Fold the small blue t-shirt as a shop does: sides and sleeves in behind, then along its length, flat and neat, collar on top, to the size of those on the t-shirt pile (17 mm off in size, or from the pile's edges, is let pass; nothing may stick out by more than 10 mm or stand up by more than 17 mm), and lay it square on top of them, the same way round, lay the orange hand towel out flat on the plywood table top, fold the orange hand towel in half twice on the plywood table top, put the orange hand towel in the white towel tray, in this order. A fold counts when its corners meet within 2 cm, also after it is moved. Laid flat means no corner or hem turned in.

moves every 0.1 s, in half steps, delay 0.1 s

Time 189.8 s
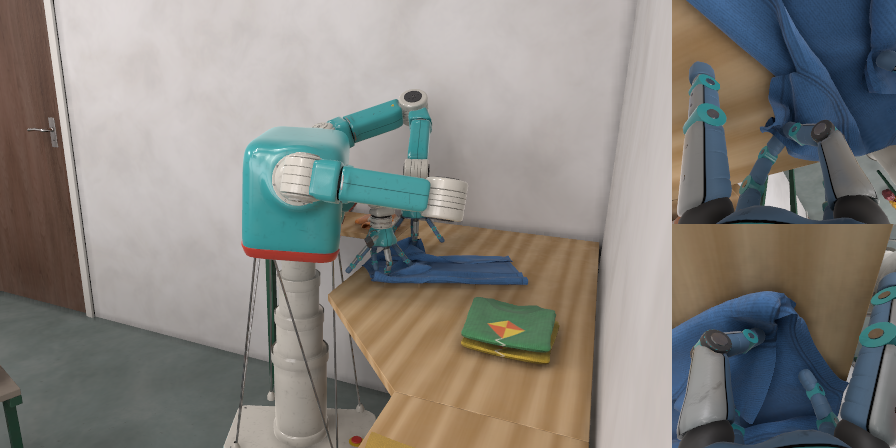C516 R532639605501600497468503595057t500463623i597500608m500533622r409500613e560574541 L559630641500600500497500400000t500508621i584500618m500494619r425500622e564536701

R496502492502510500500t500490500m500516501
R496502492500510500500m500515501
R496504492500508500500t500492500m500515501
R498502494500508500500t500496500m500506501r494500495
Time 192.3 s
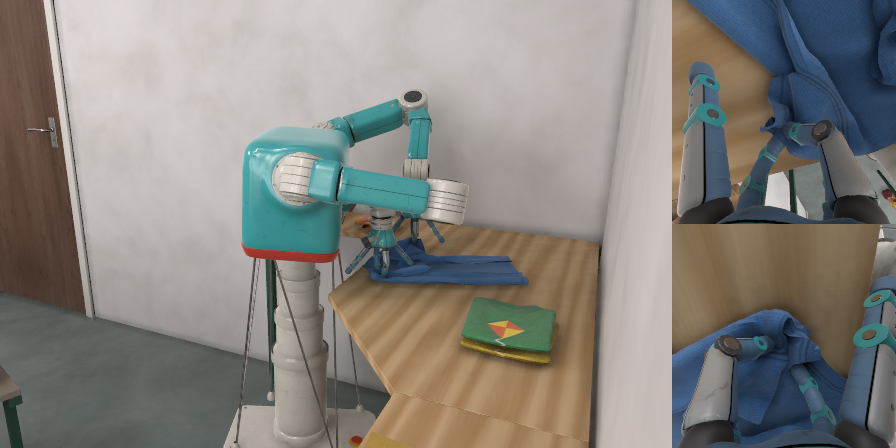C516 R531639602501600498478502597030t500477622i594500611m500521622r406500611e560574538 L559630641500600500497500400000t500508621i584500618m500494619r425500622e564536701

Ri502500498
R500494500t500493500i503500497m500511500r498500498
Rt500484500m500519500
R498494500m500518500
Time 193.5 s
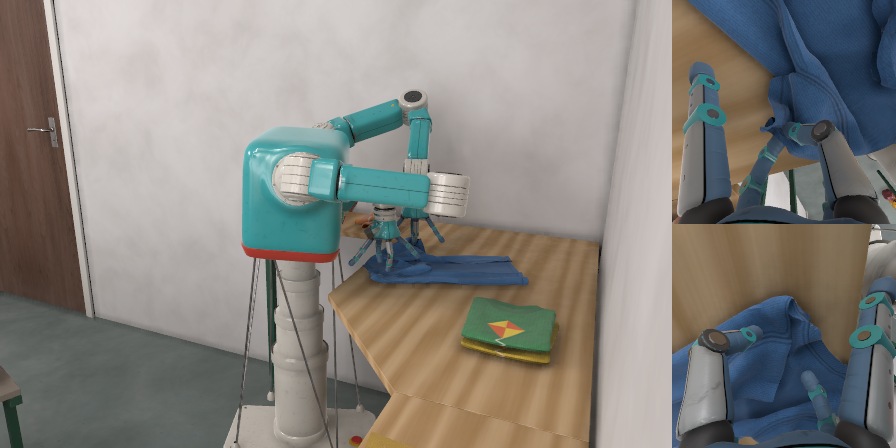C516 R534631601501600498477502597057t500465623i592500612m500535623r404500608e560568535 L559630641500600500497500400000t500508621i584500618m500494619r425500622e564536701

R528466494500490500500t500504500i504500496m500496500r500500501
R532468494500484500500t500504500m500496500
R536470494502480502500t500503501m500498501r499500499
R540472494502478502500i504500496m500497501
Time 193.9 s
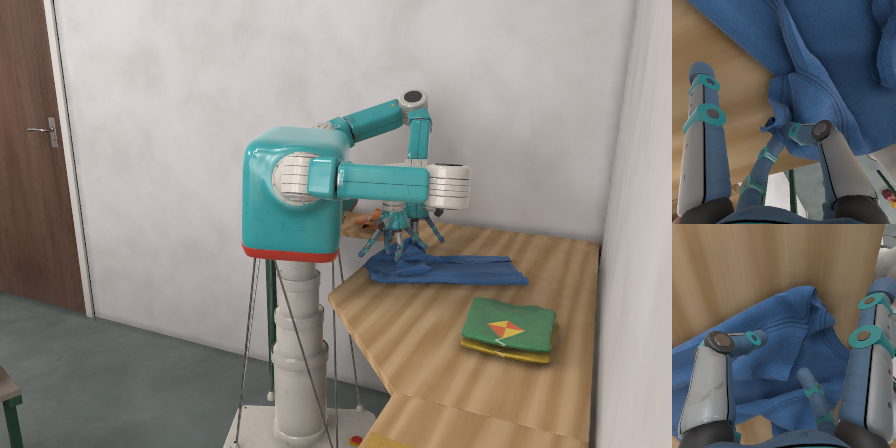C516 R540625600501600499470501595047t500469623i592500612m500530622r404500609e559564532 L559630641500600500497500400000t500508621i584500618m500494619r425500622e564536701

R534480496500480500500t500504501m500496501
R526486497500484500500t500503500m500497500
R512492499500490500500t500508497i503500498m500489496r500500499
Rt500501500i504500496m500499500r498500498
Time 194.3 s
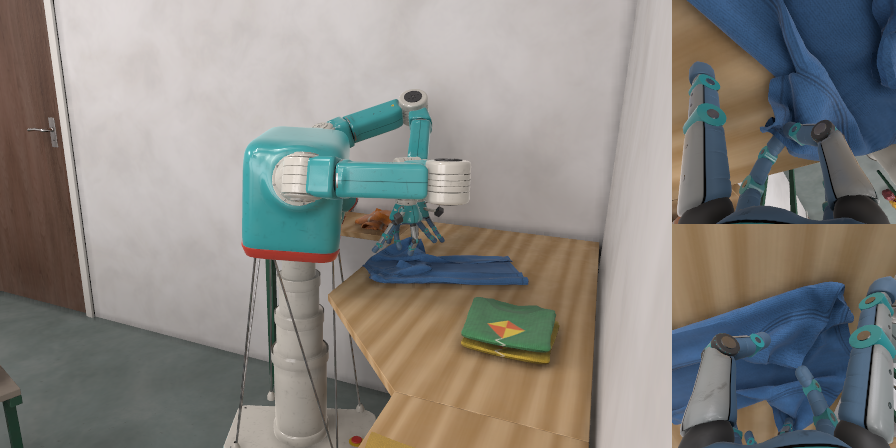C516 R547621599500600500457500590039t500473623i592500612m500526623r405500610e559561528 L559630641500600500497500400000t500508621i584500618m500494619r425500622e564536701

Rt500506498i502500498m500491497r499500499
Rt500497501i502500498m500503501r497500497
Rt500499501m500503501
hold
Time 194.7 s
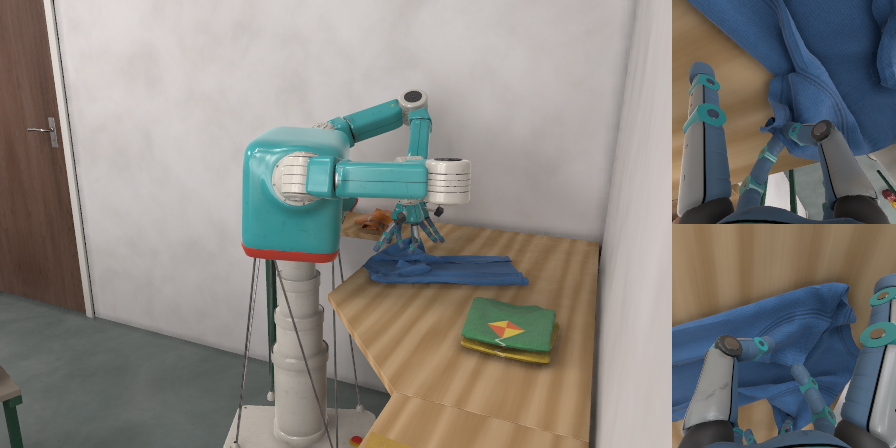C516 R548621599500600500455500589030t500477622i595500609m500520621r407500611e558560528 L559630641500600500497500400000t500508621i584500618m500494619r425500622e564536701

Ri501500499
hold
hold
R492500498500492500500 L496494502
R486502495500484500500 L496492506
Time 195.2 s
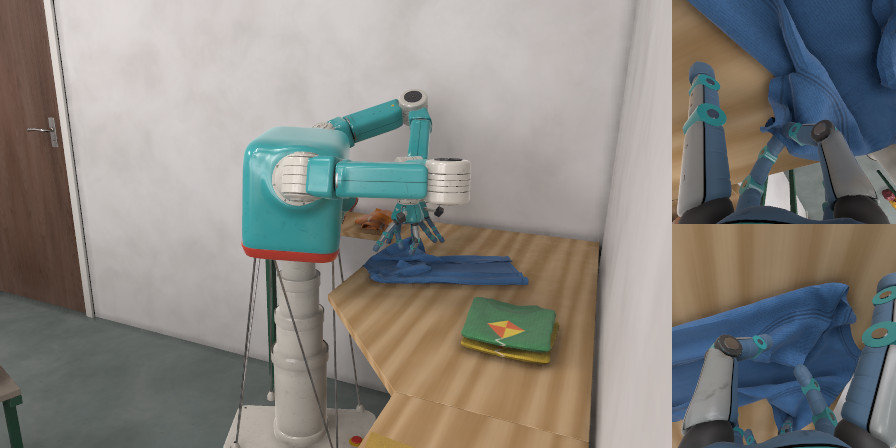C516 R548621599500600500455500589035t500476623i596500608m500524623r407500611e558561528 L559630641500600500497500400000t500508621i584500618m500494619r425500622e564536701

R478506493500474500500 L494490508
R474508491500468500500e498502496 L491488510500502500500
R475510489500466500500e498500494 L491486510
R477510489500466500500 L491486512500502500500
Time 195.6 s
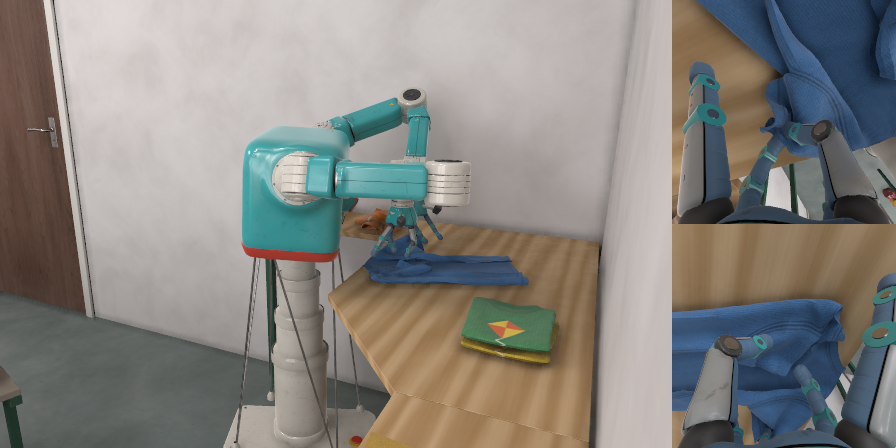C516 R543623597500600500437500578035t500476623i596500608m500524623r407500611e558561527 L558628643500600500497500400000t500508621i584500618m500494619r425500622e563535703

R476510491500470500500 L491488512
R478512491500472500500 L491486512500502500500
R480514491500474500500 L491486512
R482514493500476500500 L491486512500502500500
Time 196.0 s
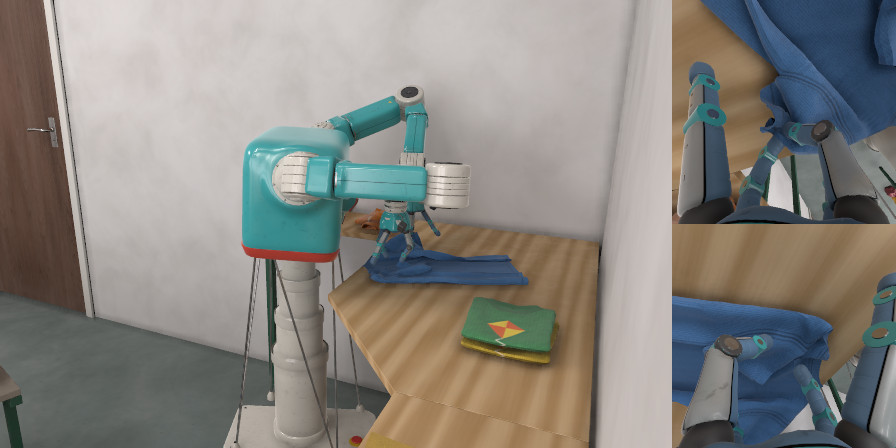C516 R538626595500600500420500560035t500476623i596500608m500524623r407500611e558563526 L556625645500600500495500400000t500508621i584500618m500494619r425500622e561532707

R484514495500480500500 L491486512
R486514495500484500500 L491486512500502500500
R488514495500486500500 L491486512500504500500
R492516496500490500500 L491486514
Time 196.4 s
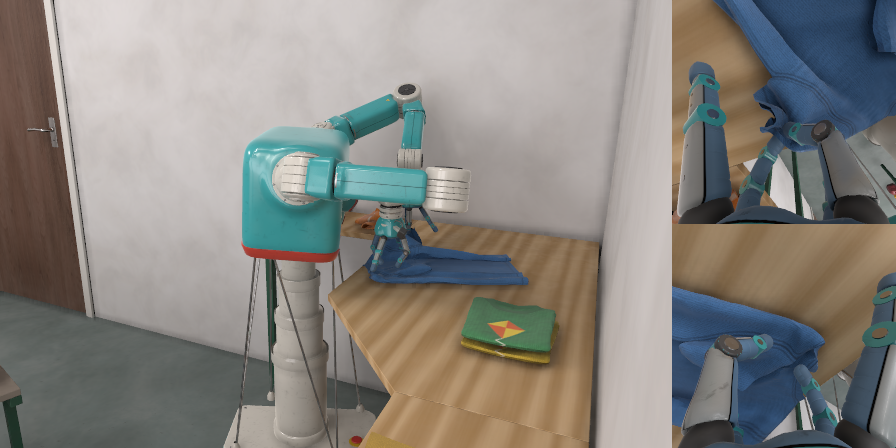C516 R536630594500600500413500550035t500476623i596500608m500524623r407500611e558564526 L555623648500600500494500400000t500508621i584500618m500494619r425500622e560531709

R494516498500494500500 L491486514500502500500
R496516500500496500500 L491486512500502500500
R498518500 L491486512502504500500
R498518500 L491486514
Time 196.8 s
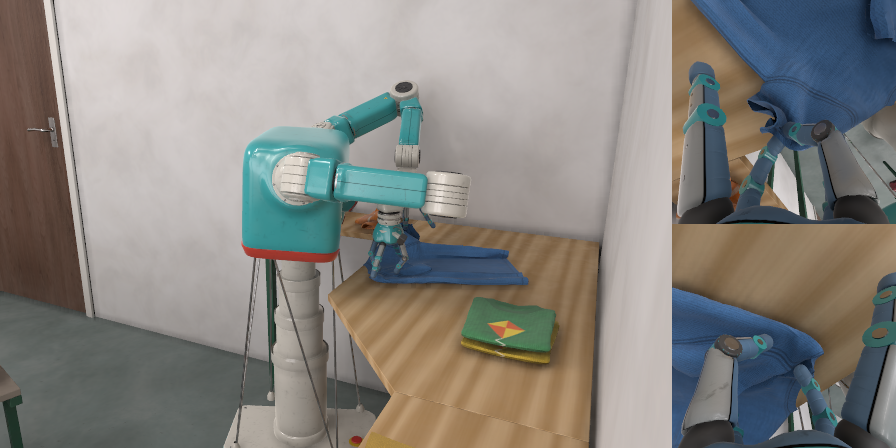C516 R535634594500600500411500546035t500476623i596500608m500524623r407500611e558567526 L553621650500600500492500400000t500508621i584500618m500494619r425500622e558529712

R498520500 L491484514500504500500
R498522500 L489484513
R498518500 L491488510500502500500
R500512500 L496490506500502500500
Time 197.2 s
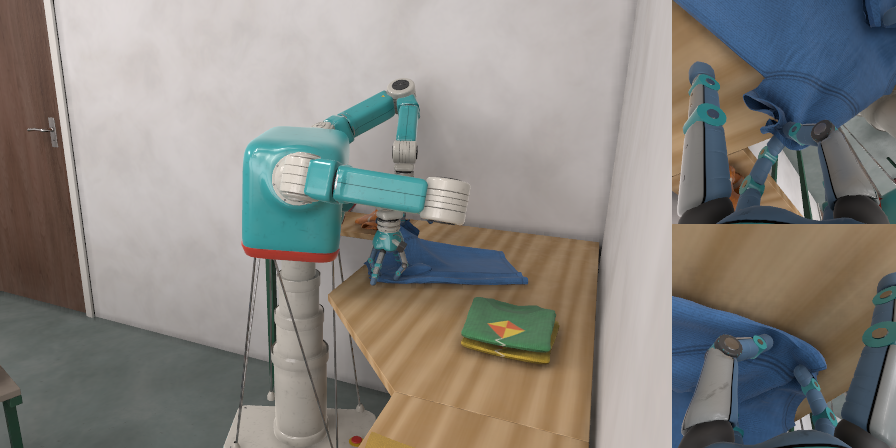C516 R535639594500600500411500546035t500476623i596500608m500524623r407500611e557571526 L551618653500600500489500401000t500508621i584500618m500494619r425500622e556528715

L496494504
R498504500m500500501
hold
hold
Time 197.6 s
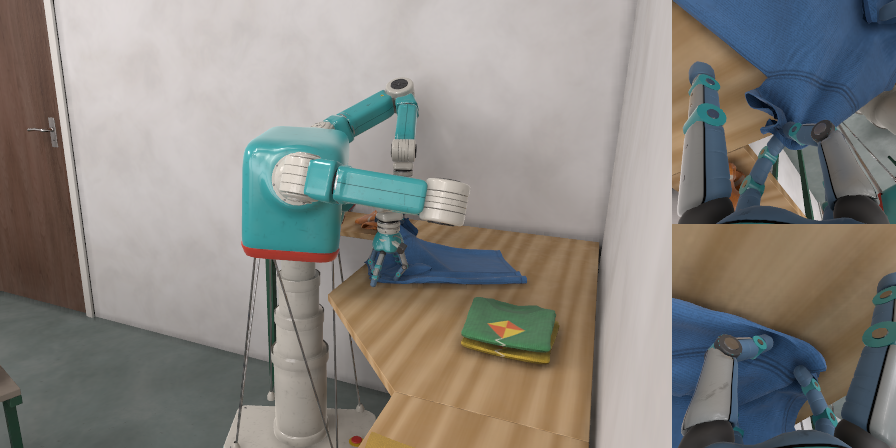C516 R535639594500600500411500546035t500476623i596500608m500524623r407500611e557571526 L551617654500600500489500401000t500508621i584500618m500494619r425500622e555527717

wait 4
Rt500499501
Rm500501502
hold
R498500498 L500500498
R498494498 L500502496500502500500
R496484496m500502501 L499506490500504500500
R494472494 L497510484500506500500
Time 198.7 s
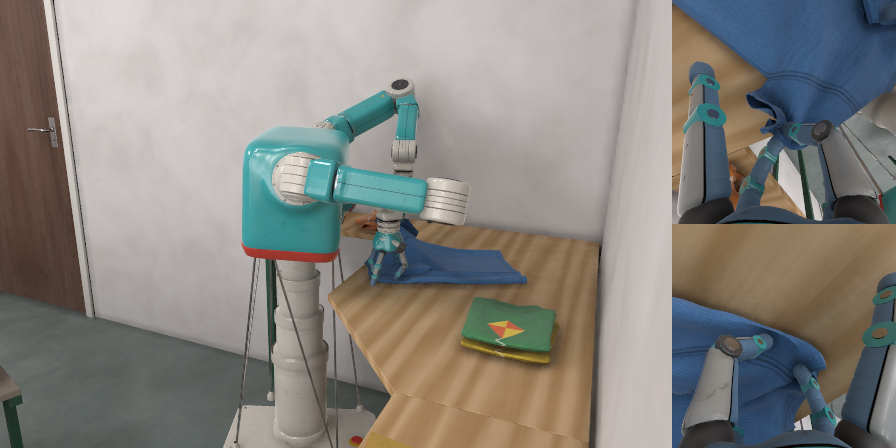C516 R535638593500600500411500546036t500475624i596500608m500524624r407500611e557570526 L551619653500600500487500401000t500508621i584500618m500494619r425500622e556528715

R496464492t500500499m500500499 L495510480500508500500
R500462492t500501499 L495506478500510500500
R505462486 L495502474500510500500e512500471
R511462481500504500500 L496498472500512500500e510496467
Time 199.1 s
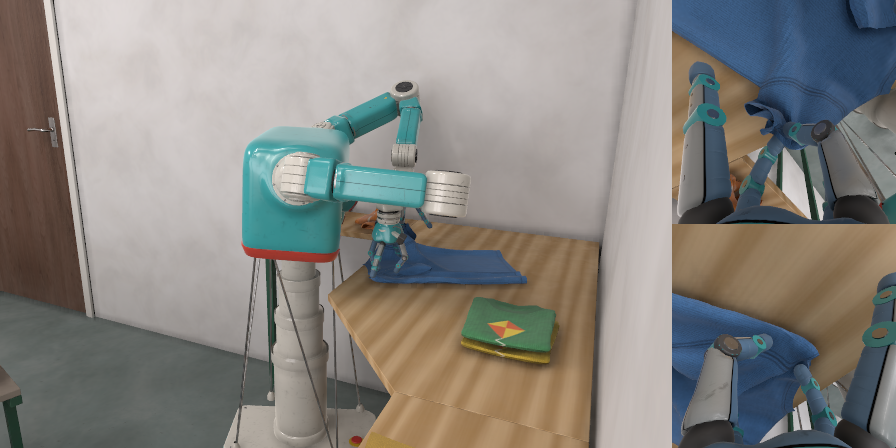C516 R535631592500600500411500546035t500476623i596500608m500524624r407500611e557566524 L550620649500600500481500402000t500508621i584500618m500494619r425500622e558529711

R524464467500508500500 L496492466500516500500
R537462454500512500500 L494490462500518500500
R549462443500518500500 L492488458500520500500
R560462437500522500500 L493486454498522500500
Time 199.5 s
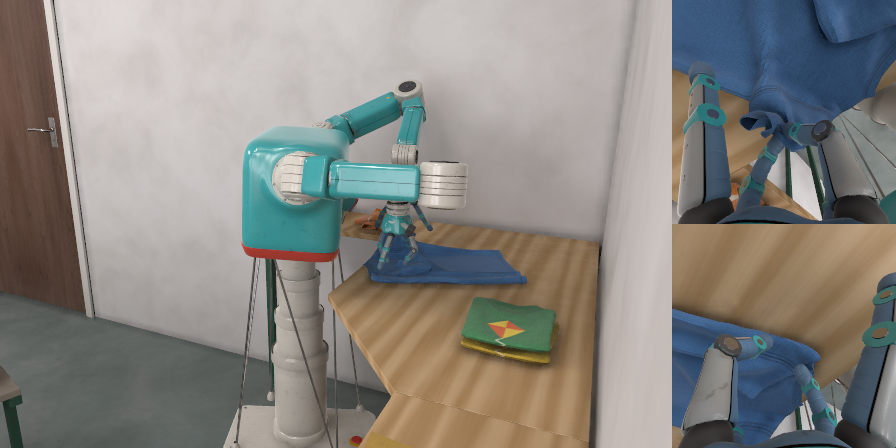C516 R543623582500600500416500554035t500476623i596500608m500524623r407500611e551558511 L549619640500600500468500405000t500508621i584500618m500494619r425500622e561529701

R564464438500522500500 L493488452498524500500
R563466444500522500500 L495492452500524498500
R567466450498522500500 L495496452500526498500
R571468456498520500500 L493504452500528500500
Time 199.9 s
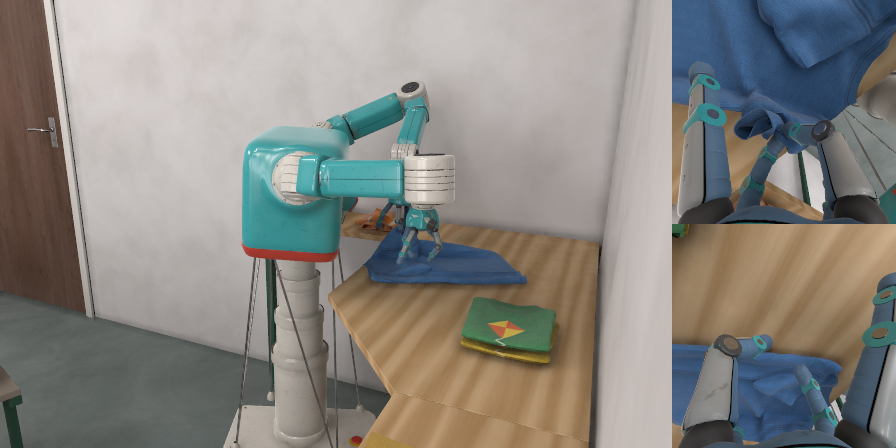C516 R557615570500600500426500567035t500476623i596500608m500524623r407500611e543553499 L548618629500600500451500413000t500508621i584500618m500495619r425500622e563529692

R576470460500520500500 L493512452500530500500e507514446
R578472466500520500500 L493518450500530500500e507516448
R570474474500520500500 L493520452498528500500
R559478483500520498500 L494522458498526500500
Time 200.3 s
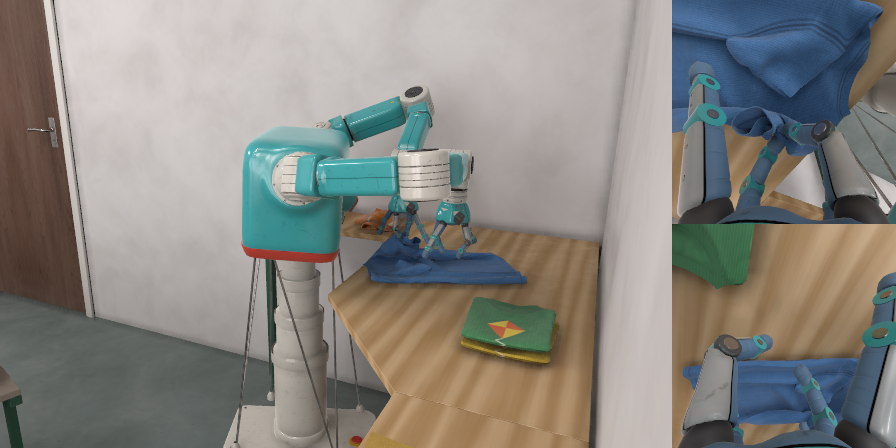C516 R574610562499600500437499578035t500476623i596500608m500524623r407500611e541551498 L547622619500600500433500426000t500508621i584500618m500495619r425500622e564533680

R547482491498518498500 L494524462500524500500
R536484494498516500500 L494526466500520500500
R528486498500514500500 L494530470500518500500
R524490499500512498500 L495532474500516500500
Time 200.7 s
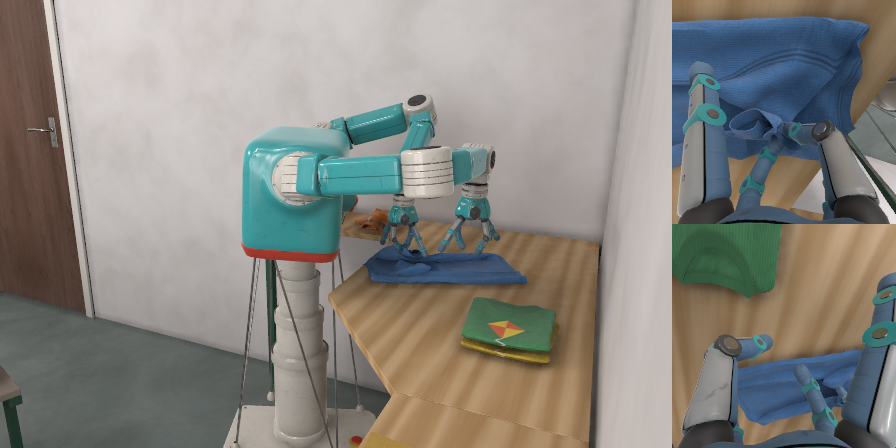C516 R583607561500600500447500585035t500476623i596500608m500524623r407500611e543550500 L546628611500600500422500437000t500508621i584500618m500495619r425500622e565539672

R516492499500510498500 L495528478500514498500
R508494500500508500500 L497522486498508498500
R502496500 L496514492498504500500
R500498500500502500500e500492502 L498504498500502500500
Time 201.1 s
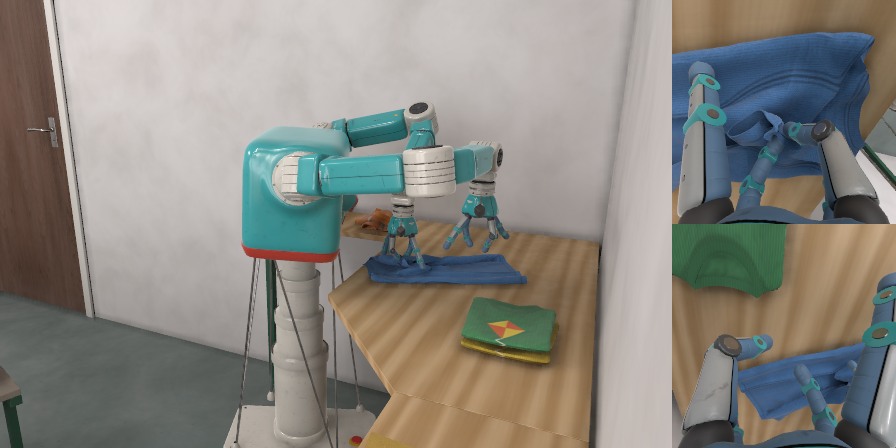C516 R585606561500600500452500588035t500476623i596500608m500524623r407500611e544550501 L546633607500600499418500443000t500508621i584500618m500495619r425500622e565544668

R498498500
hold
hold
L500498500500500502500
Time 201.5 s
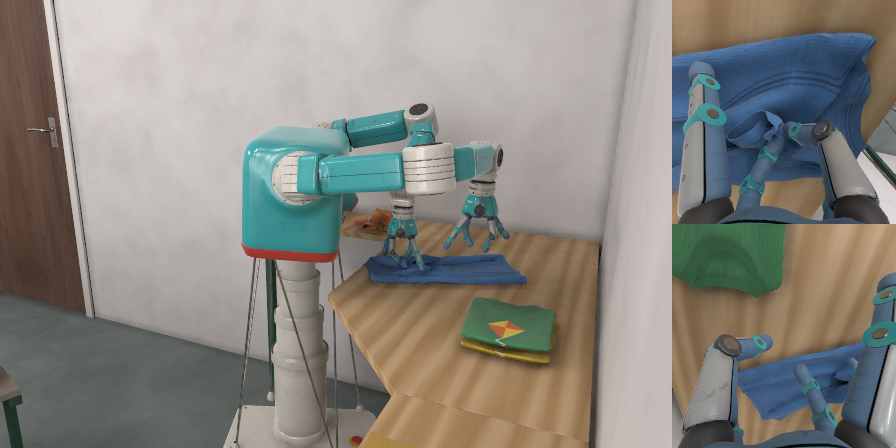C516 R585606561500600500452500588035t500476623i596500608m500524623r407500611e544549501 L546634607500600500417500444000t500508621i584500618m500495619r425500622e565544667

L502502496496500508500
L506508494489500515500
L508512496487500519500
L508510496487500517500m500526478
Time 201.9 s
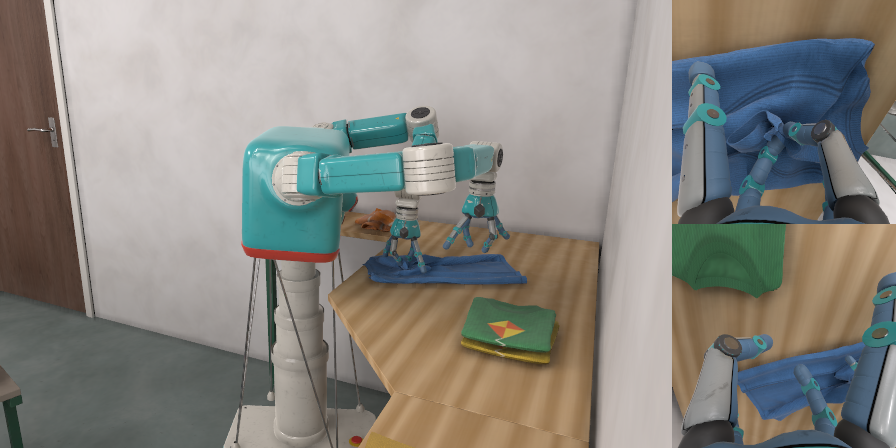C516 R585606561500600500452500588035t500476623i596500608m500524623r407500611e544549501 L547635606490599494418489444000t500508621i584500618m500495619r425500622e567549673

L502504496491500512500t500485489i504500497m500519486r494500497
L500500498t500499497i507500495m500502498r487500493
Lt500509502i512500491m500489504r480500487
Lt500510502m500486505
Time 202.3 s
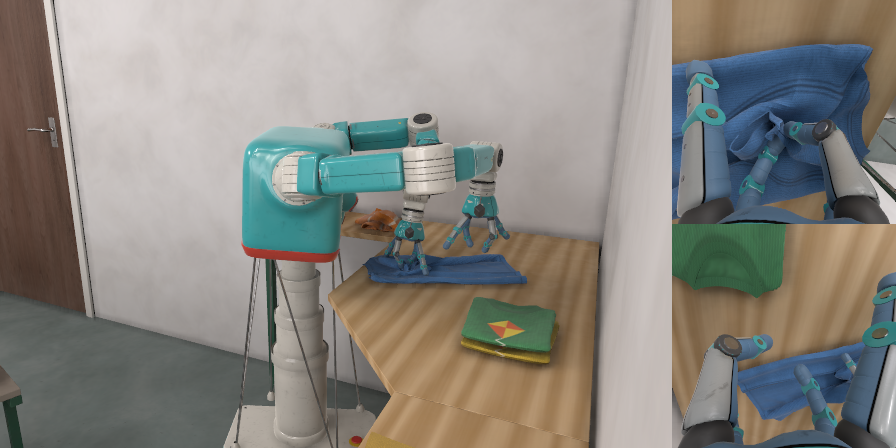C516 R585606561500600500452500588035t500476623i596500608m500524623r407500611e544549501 L547636606485598490419482444003t500510621i589500615m500494619r414500616e568552675

Lt500510503i507500494m500484506
Lt500504501m500492502
Li503500497m500498500r498500498
Lt500499500i503500497
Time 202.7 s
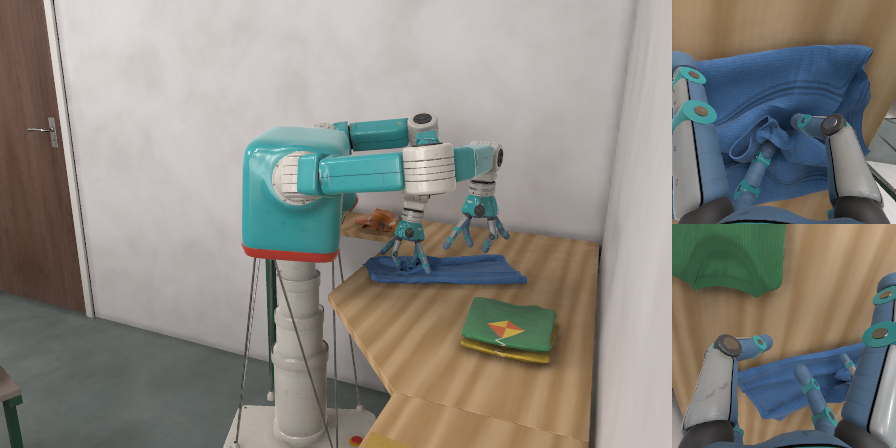C516 R585606561500600500452500588035t500476623i596500608m500524623r407500611e544549501 L547636606485598490419482444024t500519623i594500611m500482623r404500609e568552675

hold
Li502500498
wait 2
L492498494i502500498
L487498487t500501500m500499501
L483500479i502500498
L481500477t500502500i502500498m500498500
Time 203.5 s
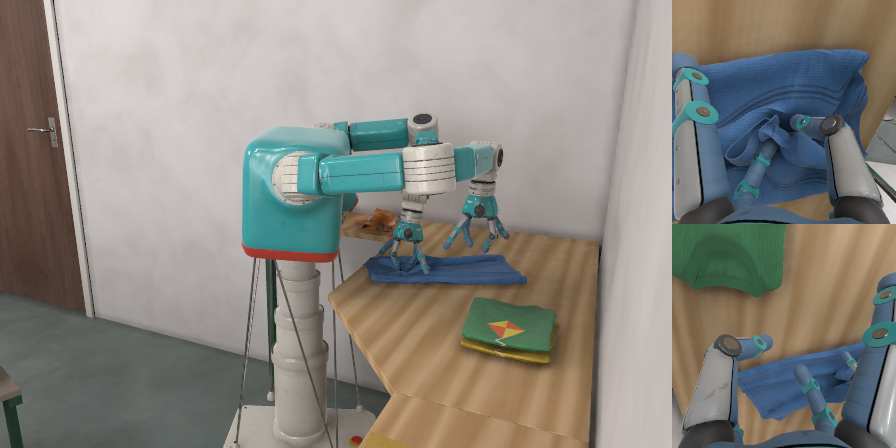C516 R585606561500600500452500588035t500476623i596500608m500524623r407500611e544549501 L546636604485598490419482444024t500518623i592500612m500481623r404500608e568552672

L481498479
L485496483t500502500i502500498m500498500
L489490489i502500498m500498500
L492480494t500502500m500497500
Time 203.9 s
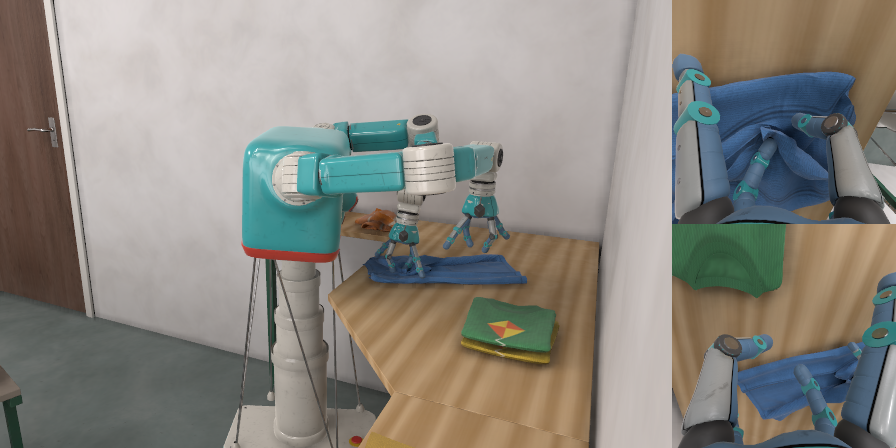C516 R585606561500600500452500588035t500476623i596500608m500524623r407500611e544549501 L543636600485598490419482444027t500520623i591500613m500480623r404500608e567552669

L494466496
L496454498t500502500i504500497
L504452504502498498500e496464508
L513456515502494496500
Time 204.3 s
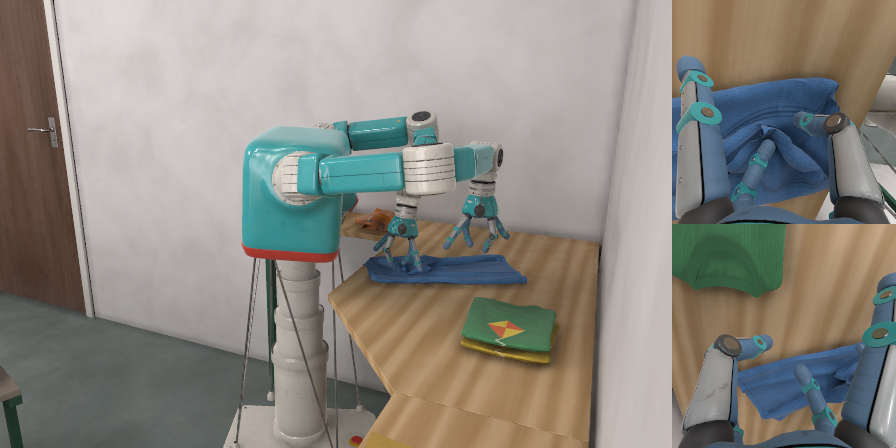C516 R585606561500600500452500588035t500476623i596500608m500524623r407500611e544549501 L542630599486598490419482444031t500522623i590500614m500477623r404500608e567549669

L530458530504490494500i503500497
L548458543506484492500t500501500i503500497m500499500
L559460555509478490500i503500497
L569462562511474491500
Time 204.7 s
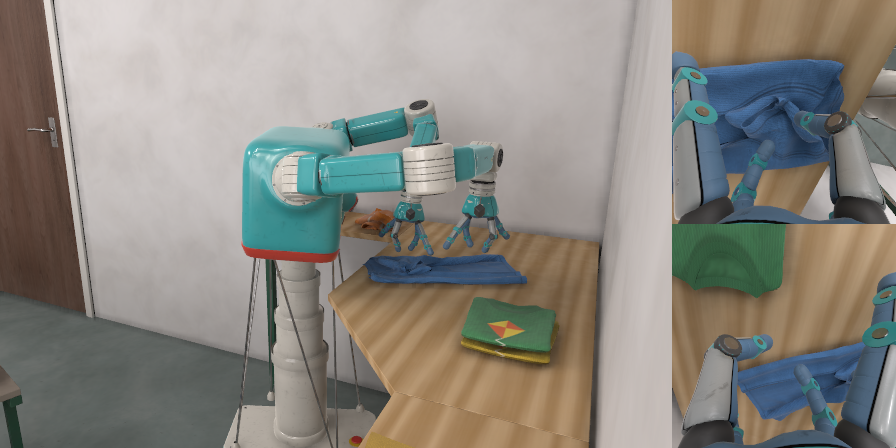C516 R585606561500600500452500588035t500476623i596500608m500524623r407500611e544549501 L549621605490599492423488438033t500523623i593500612m500477623r404500608e566541675

L578466565511472491500i503500497
L583474563509472490500i503500497
L581482555506472494500
L581488549504472496500e496494534
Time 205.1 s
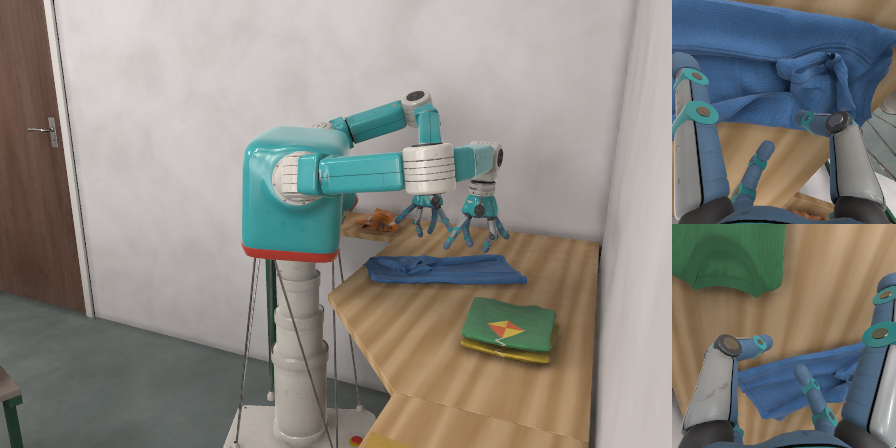C516 R585606561500600500452500588035t500476623i596500608m500524623r407500611e544549501 L565615618498600498436497423034t500524623i592500612m500476623r404500608e565535687

L580496543504472498500
L580500539502472498500
L582506539502472500500
L586510539500470500500
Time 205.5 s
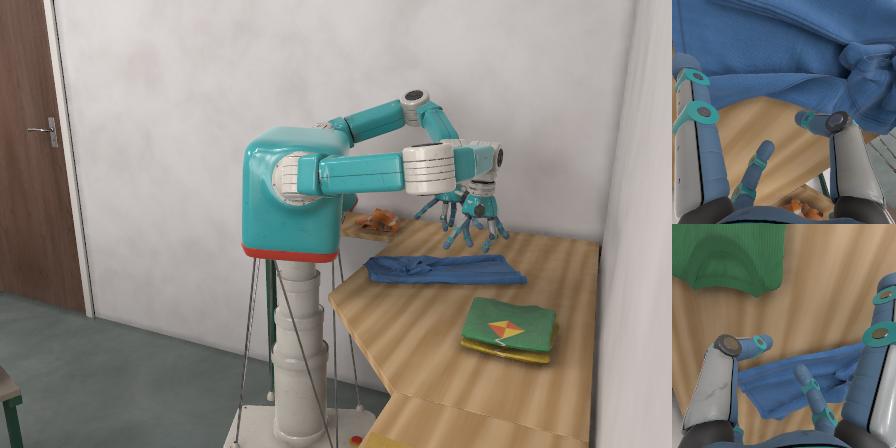C516 R585606561500600500452500588035t500476623i596500608m500524623r407500611e544549501 L586614629500600500457500410034t500524623i592500612m500476623r404500608e565537695

L590516539500468498500
L588520539500468498500
L570518530500474500500
L551514521500482500500
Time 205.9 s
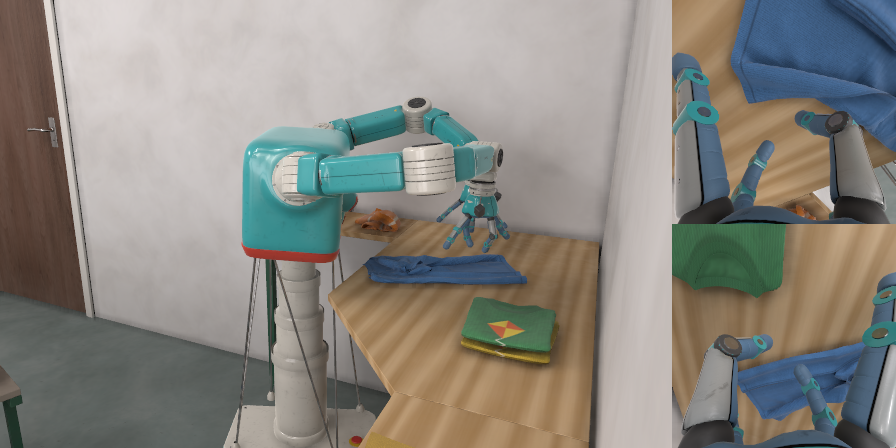C516 R585606561500600500452500588035t500476623i596500608m500524623r407500611e544549501 L603618636500600500476500403034t500524623i592500612m500476623r404500608e567542695

L527506512500490498500
hold
hold
hold
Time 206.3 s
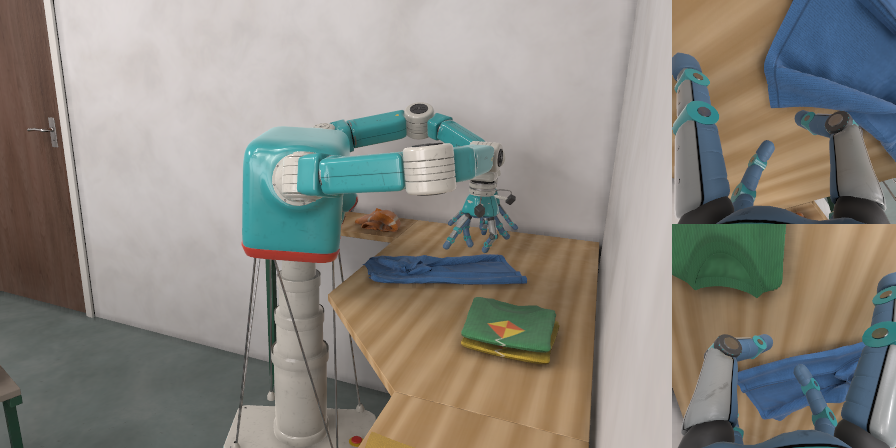C516 R585606561500600500452500588035t500476623i596500608m500524623r407500611e544549501 L610620639500600500485500401034t500524623i592500612m500476623r404500608e567546694

hold
hold
L498498500498492500500
L498502500498482500500
L496508500498472500500
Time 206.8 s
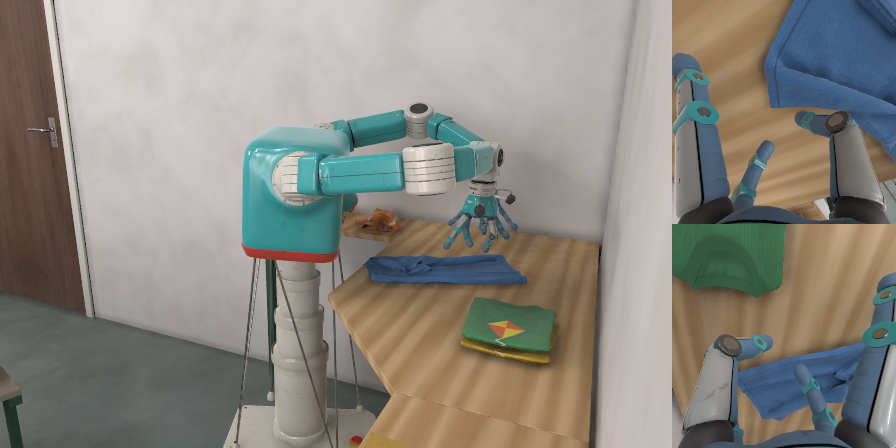C516 R585606561500600500452500588035t500476623i596500608m500524623r407500611e544549501 L610620639500600500487500401034t500524623i592500612m500476623r404500608e567546695

L496510498498464500500
L496512500498462500500e498496500
L496514500496466498500
L496512500496468498500
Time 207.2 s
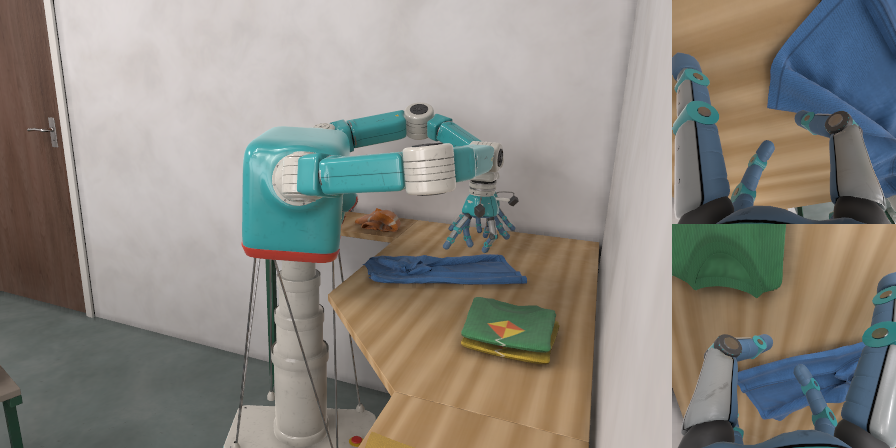C516 R585606561500600500452500588035t500476623i596500608m500524623r407500611e544549501 L610623639500600498512498401034t500524623i592500612m500476623r404500608e567546695

L496514500498470500500
L496514500498474500500
L496516500498476500500
L498516502498478500500
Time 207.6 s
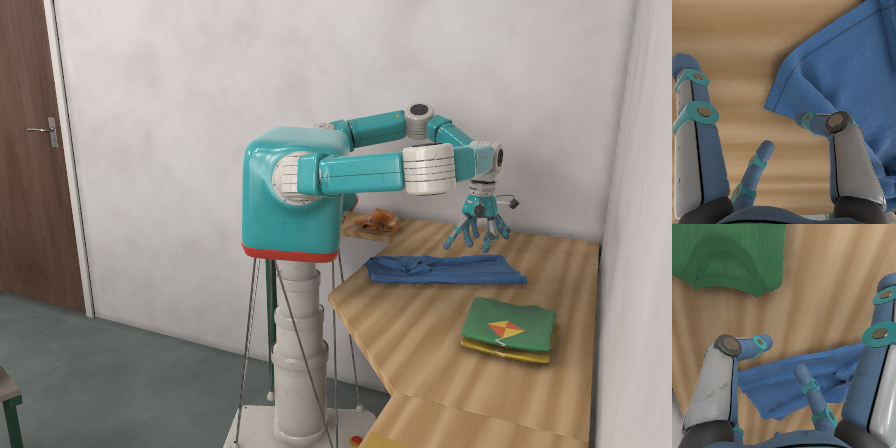C516 R585606561500600500452500588035t500476623i596500608m500524623r407500611e544549501 L609627639502600496535496407034t500524623i592500612m500476623r404500608e568547695

L498516500498482500500
L498516500500486500500
L496516500500490500500
L498516500500494498500
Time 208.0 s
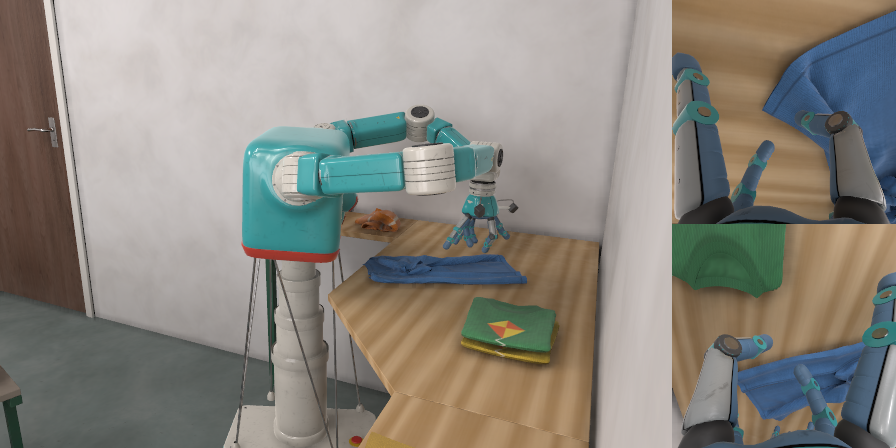C516 R585606561500600500452500588035t500476623i596500608m500524623r407500611e544549501 L609630639502600495546495411034t500524623i592500612m500476623r404500608e568548695

L498518500
L498520500500498500500
L498520500
L498520500
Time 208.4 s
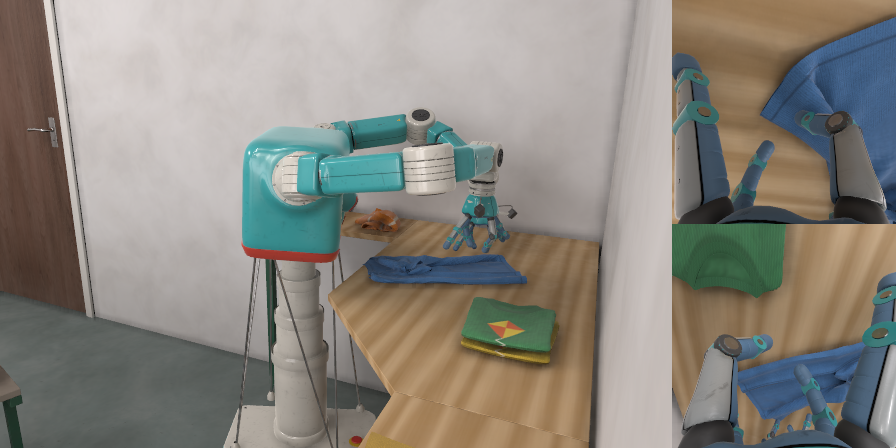C516 R585606561500600500452500588035t500476623i596500608m500524623r407500611e544549501 L609636639502600496549495413034t500524623i592500612m500476623r404500608e568551694

L498520500
L500516500
L500510502
L498504502
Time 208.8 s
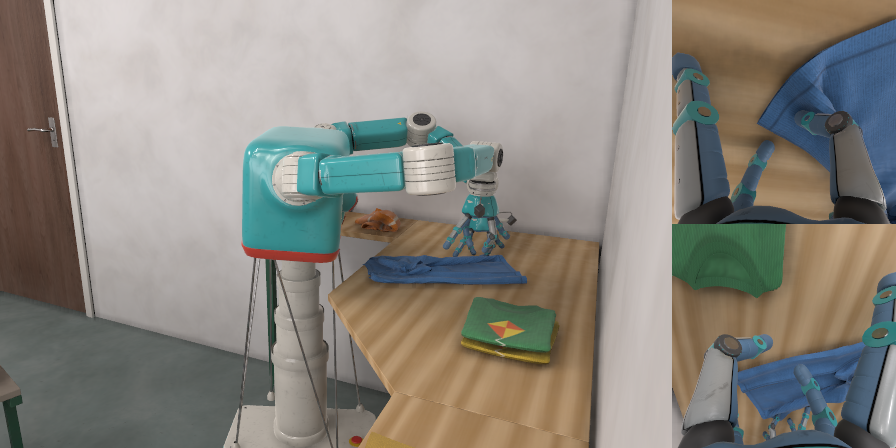C516 R585606561500600500452500588035t500476623i596500608m500524623r407500611e544549501 L609640639502600496549495413034t500524623i592500612m500476623r404500608e569553693

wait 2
Lm500499501
L500504500t500498499m500501500
L500504498t500493497i503500498m500508497r502500502
L500504496t500487494i501500499m500518492r504500504
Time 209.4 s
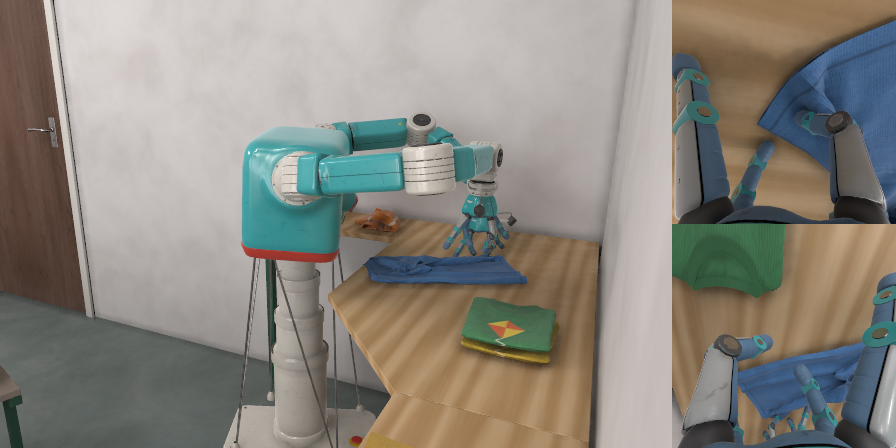C516 R585606561500600500452500588035t500476623i596500608m500524623r407500611e544549501 L609640639503600496549495413034t500524623i592500612m500477622r404500608e569554693

L502502494t500480489i498500501m500528484r505500504
L502498494t500484491i495500504r505500504
L500496494t500485491i495500504m500520486r505500504
L500496496t500488494i495500504m500516490r505500504
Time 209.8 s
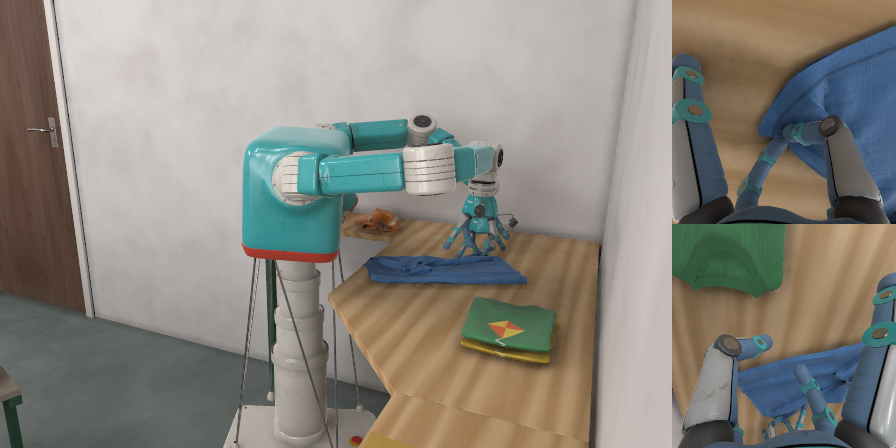C516 R585606561500600500452500588035t500476623i596500608m500524623r407500611e544549501 L610641638502600496549495413000t500508615i591500613m500495614r408500612e569555692

L500498496t500487493i494500504m500517489r506500504
L502498494t500486491m500519487r506500504
L502496494t500483490m500520486r506500504
L502498496t500482489i497500502m500521485r506500503
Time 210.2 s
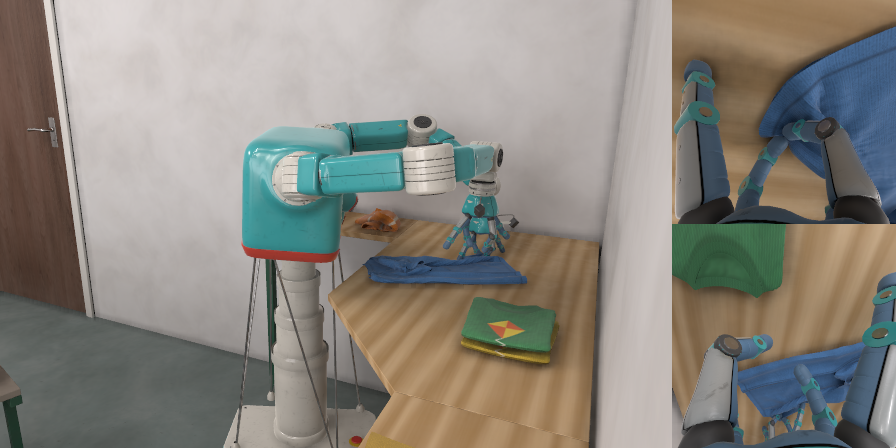C516 R585606561500600500452500588035t500476623i596500608m500524623r407500611e544549501 L610641636502600495549495413000t500508618i585500617m500496615r413500616e569555691

L500498496t500481488i496500502m500522484r506500503
L500498496t500480487i497500502m500523483r505500503
Lt500482488m500522484r506500503
Lt500483489i498500501m500521485r506500503
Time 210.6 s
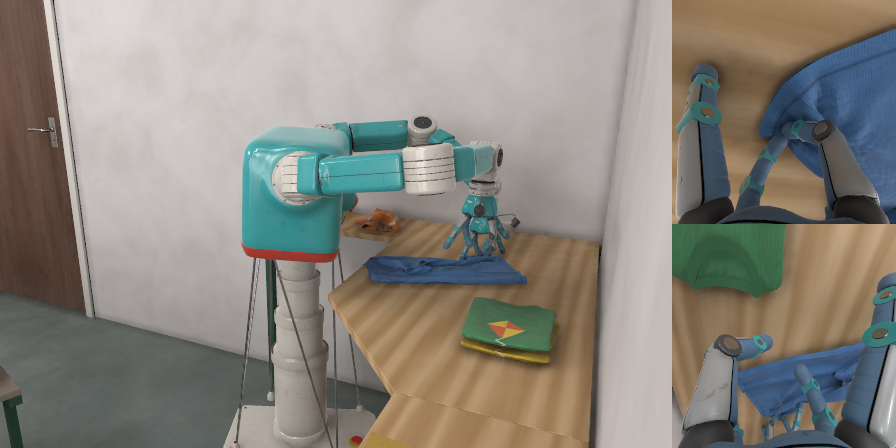C516 R585606561500600500452500588035t500476623i596500608m500524623r407500611e544549501 L611640635502600495549495413000t500507621i581500620m500495618r417500618e569555690

Lt500481487i499500500m500524482
Lt500480485m500526479r505500503
Lt500479484i499500500m500527477r506500503
Lt500479483i498500501r505500503
Li497500501r504500502
Li497500501r504500502
Li497500501
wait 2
L502490500502504500500
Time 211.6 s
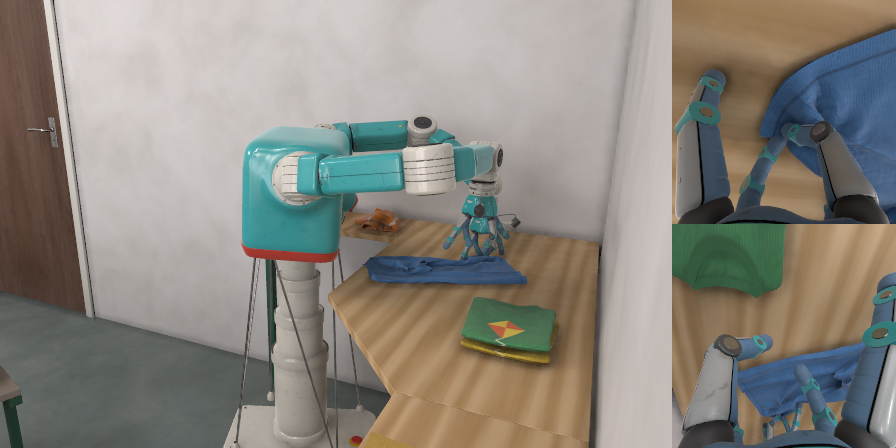C516 R585606561500600500452500588035t500476623i596500608m500524623r407500611e544549501 L611640635502600495549495413000t500506621i575500622m500494619r419500619e569555690

L502480498504506500500
L506470496506510502500r504500502
L506464494508514502500r503500501
L511468491504520502500
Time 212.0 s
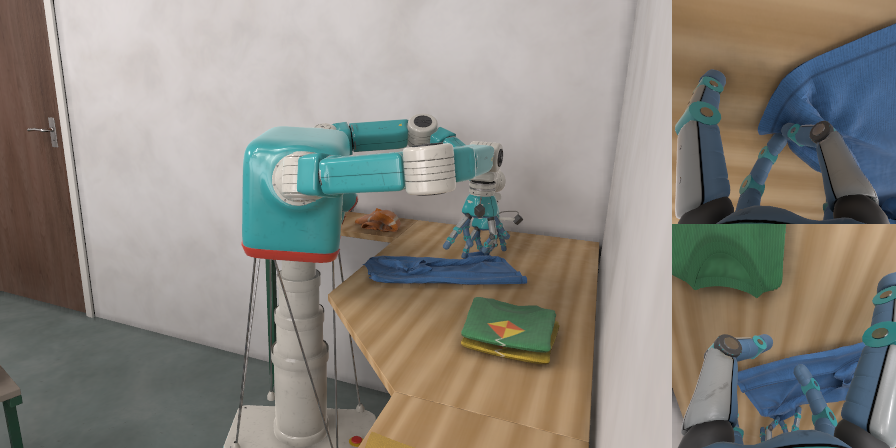C516 R585606561500600500452500588035t500476623i596500608m500524623r407500611e544549501 L612635635500600499543499410000t500506621i575500622m500495619r424500622e569554687

L513476487502522500500
L513486483502524500500
L515486477500528500500
L513490475500528500500
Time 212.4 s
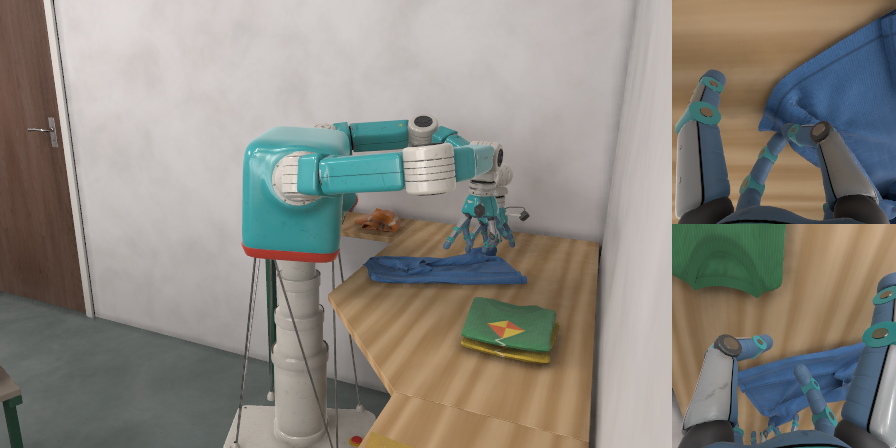C516 R585606561500600500452500588035t500476623i596500608m500524623r407500611e544549501 L616632631500600500525500403000t500506621i575500622m500495619r425500622e569555682

L513494475500524498500
L511500475496522498500
L507508474494520500500
L505516476490516499500
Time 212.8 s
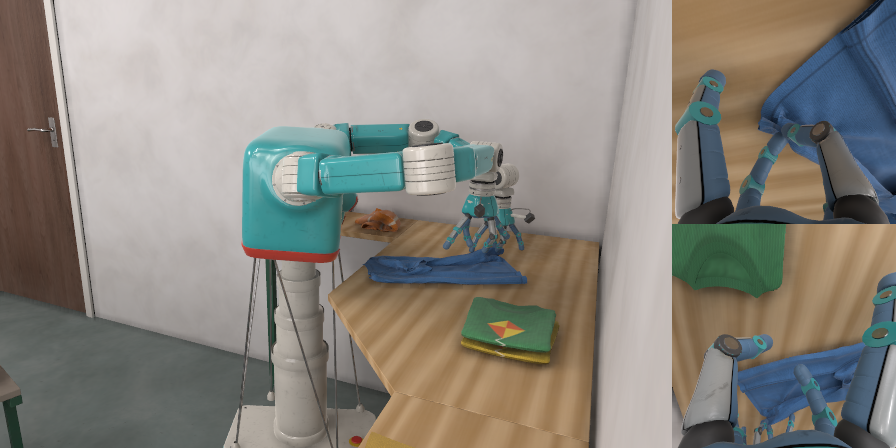C516 R585606561500600500452500588035t500476623i596500608m500524623r407500611e544549501 L618632625500600498508498400000t500506621i575500622m500495619r425500622e569559676

L505520476488514499500
L503518480488512499500
L501516486492508500500
L500506492
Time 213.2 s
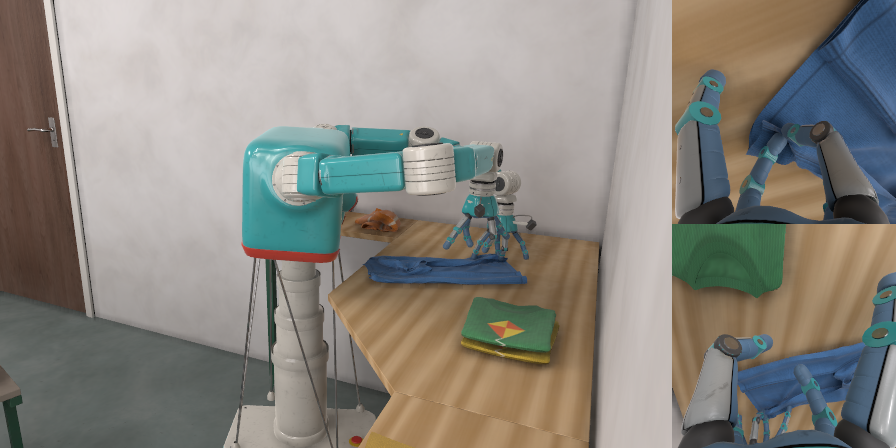C516 R585606561500600500452500588035t500476623i596500608m500524623r407500611e544549501 L619636621500600491500491400000t500506621i575500622m500495619r425500622e569563675

hold
L498498500
hold
L498496500
L498488496
L499480490
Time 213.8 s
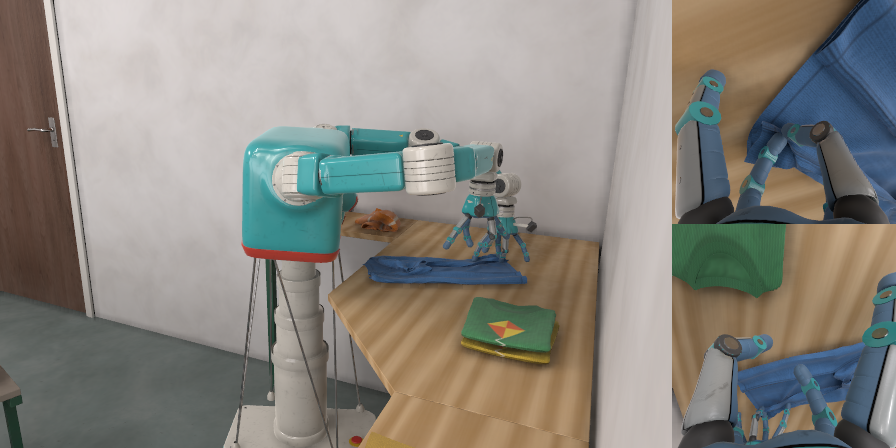C516 R585606561500600500452500588035t500476623i596500608m500524623r407500611e544549501 L619637620500599490499490401000t500506621i575500622m500495619r425500622e569564674

L499478484
L499482480
L501492478
L499504478
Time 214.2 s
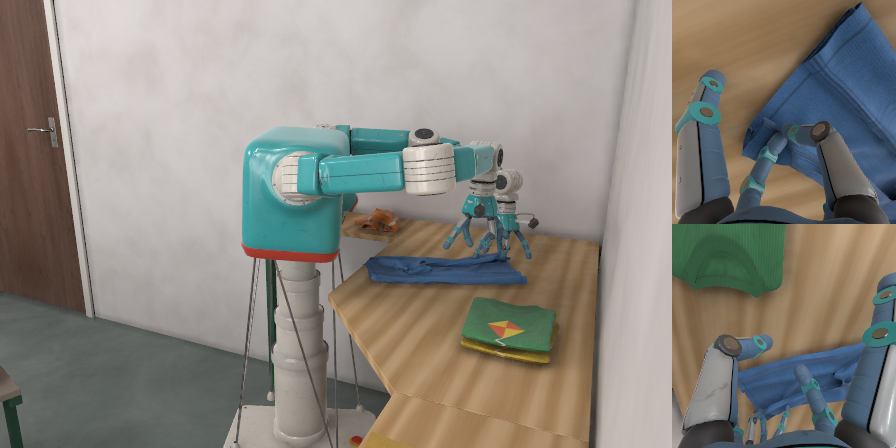C516 R585606561500600500452500588035t500476623i596500608m500524623r407500611e544549501 L620633617500599490499490401000t500506621i575500622m500495619r425500622e568563669

L497512482
L497512486
L498506492
hold
